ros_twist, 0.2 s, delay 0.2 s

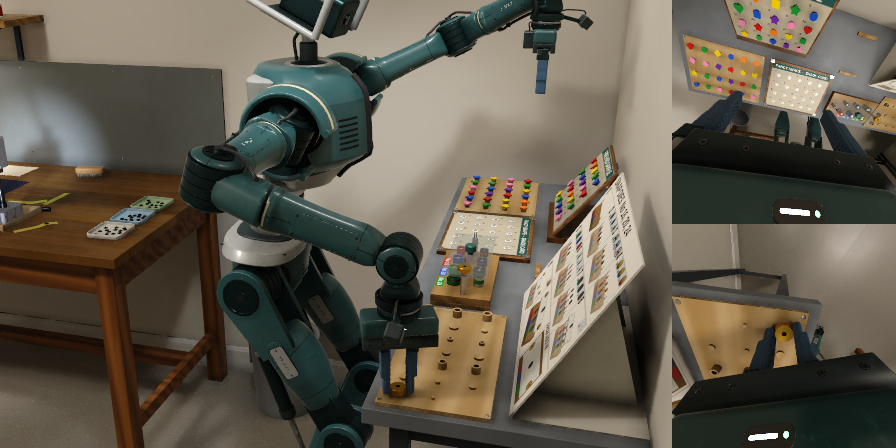R 330 -550 19, 1 0 -100, -94 -33 -1, 25. L 501 226 343, 0 0 -100, 0 -100 0, 110. Base. Camera 500 -1527 655, -25 90 -36, 97 26 -1

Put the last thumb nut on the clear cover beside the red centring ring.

right_twist: {linear: {x: 0.000, y: 0.022, z: 0.078}, angular: {x: 0.00, y: 0.00, z: 0.17}}
right_gripper: {position: 0.018}
left_twist: {linear: {x: 0.000, y: 0.000, z: 0.000}, angular: {x: 0.00, y: 0.00, z: 0.00}}
left_gripper: {position: 0.110}
cmd_vel: {linear: {x: 0.000, y: 0.000}, angular: {z: 0.00}}
